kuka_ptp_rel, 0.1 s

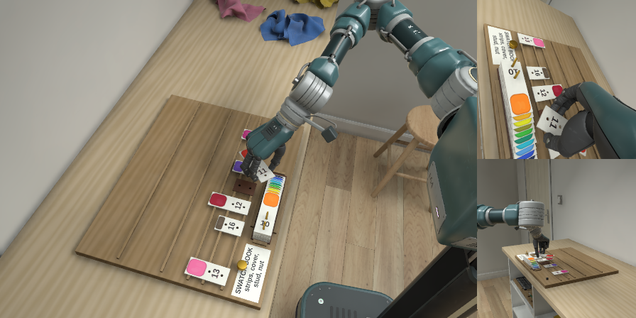R joints 101 62 -114 132 59 -47 43, 432 -99 90, 0 -1 -100, 77 64 -1, 35, tips 15 22 124, 23 72 125, 6 72 125, -10 42 56, -22 41 51. Torso joints 701. Base. Camera 442 506 815, 6 -65 -75, -98 -17 7

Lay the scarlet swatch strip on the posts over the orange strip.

PTP_REL {A1 -1.35, A2 -4.91, A3 2.03, A4 1.27, A5 -3.23, A6 -7.51, A7 11.07}
GRIP(20.3)
